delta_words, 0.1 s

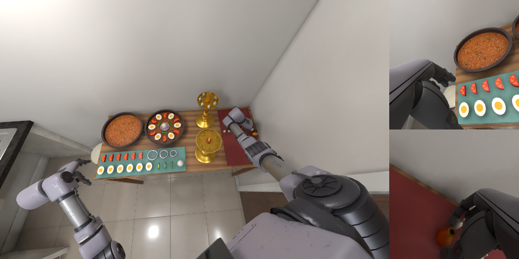R 371 887 439, 3 100 0, 100 -3 -8, 26, tips 15 18 124, 23 74 125, 5 43 74, -11 40 66, -27 38 59. L -538 681 82, 6 100 -4, 47 -7 -88, 96, tips 15 12 123, 26 -105 124, 5 -106 125, -16 -106 122, -40 -102 103. Base. Camera 1744, 0 90 43, 100 0 0

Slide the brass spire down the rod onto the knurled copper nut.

R down 9 tipaway 0 close 4t500504500i500496500m500500500r500500500l500500500 Lt500500500 B500500500
